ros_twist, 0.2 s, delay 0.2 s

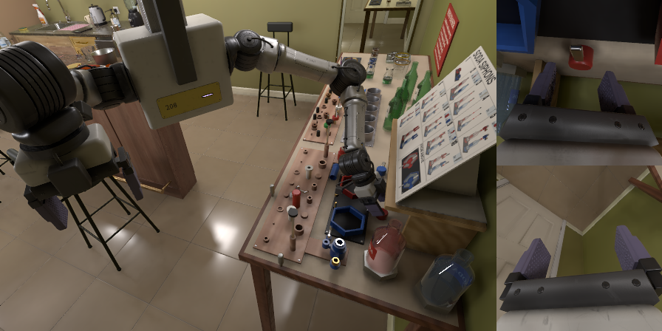R 567 -253 485, 0 0 -100, 0 100 0, 94. L 545 433 44, 54 29 -79, -47 88 0, 62. Base. Camera 910 -150 751, -71 28 -65, 44 89 -10

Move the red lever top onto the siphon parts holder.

right_twist: {linear: {x: 0.000, y: 0.000, z: 0.000}, angular: {x: 0.00, y: 0.00, z: 0.00}}
right_gripper: {position: 0.094}
left_twist: {linear: {x: 0.018, y: 0.011, z: -0.033}, angular: {x: 0.00, y: 0.00, z: 0.00}}
left_gripper: {position: 0.062}
cmd_vel: {linear: {x: 0.000, y: 0.000}, angular: {z: 0.00}}
